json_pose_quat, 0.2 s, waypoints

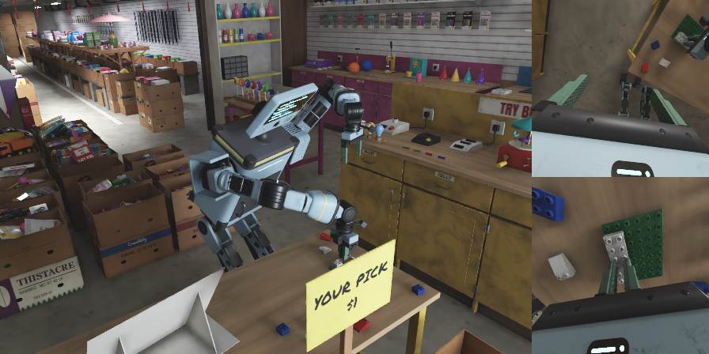R 561 -31 42, -1 0 -100, 96 -29 -1, 12. L 431 248 364, 1 0 -100, 0 -100 0, 110. Base. Camera 1259 -1288 984, -61 70 -38, 76 64 -4
{"right": {"position": [0.561, -0.031, 0.042], "rotation": [0.005, -0.804, -0.594, 0.005], "gripper": 0.012}, "left": {"position": [0.431, 0.248, 0.364], "rotation": [0.002, -1.000, -0.001, -0.005], "gripper": 0.110}, "base": [0.000, 0.000, 0.000]}

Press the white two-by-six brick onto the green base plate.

{"right": {"position": [0.560, -0.032, 0.022], "rotation": [0.005, -0.804, -0.594, 0.008]}, "left": {"position": [0.434, 0.248, 0.362], "rotation": [0.002, -1.000, -0.001, -0.004]}}
